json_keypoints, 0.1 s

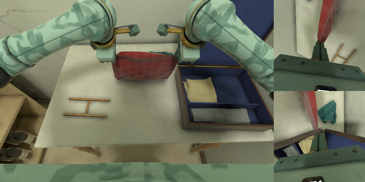R 504 -152 224, 43 0 -90, 90 0 43, 2. L 506 89 223, 44 0 -90, -90 1 -44, 2. Base. Head 0 58. Camera 132 0 567, 53 0 -85, 0 -100 0
{"right": {"points": [451.5, -151.8, 332.3, 493.7, -151.9, 219.4, 513.5, -152.0, 229.0]}, "left": {"points": [453.3, 89.6, 330.6, 496.6, 89.3, 218.1, 516.3, 89.2, 227.8]}, "base": [0.0, 0.0, 0.000], "head": [0.001, 1.012]}

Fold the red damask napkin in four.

{"right": {"points": [436.2, -151.8, 321.3, 474.7, -152.0, 207.0, 496.1, -152.1, 216.6]}, "left": {"points": [438.0, 89.6, 319.6, 477.6, 89.3, 205.6, 499.0, 89.1, 215.5]}}
